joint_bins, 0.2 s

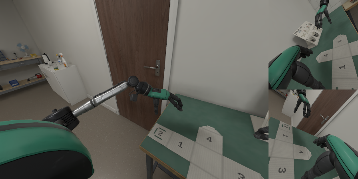R joints 34 57 -20 109 100 -61 -40, 501 -175 970, 16 33 -93, 40 84 37, 96, tips 15 -12 123, 21 106 124, 4 106 125, -13 107 122, -28 104 102. L joints 38 59 -26 109 103 -58 -40, 499 169 968, 15 -34 -93, -40 84 -37, 96, tips 15 12 123, 21 -106 124, 4 -106 125, -13 -107 122, -28 -104 102. Torso joints 239. Base. Head 38 25. Camera 134 59 1314, 65 56 -51, 61 -79 -8

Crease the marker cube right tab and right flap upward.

127 129 129 128 129 128 127 255 128 128 128 128 128 128 128 128 128 128 128 128 128 128 128 129 128 127 129 127 128 129 255 128 128 128 128 128 128 128 128 128 128 128 128 128 128 128 128 136 142 130 128 128
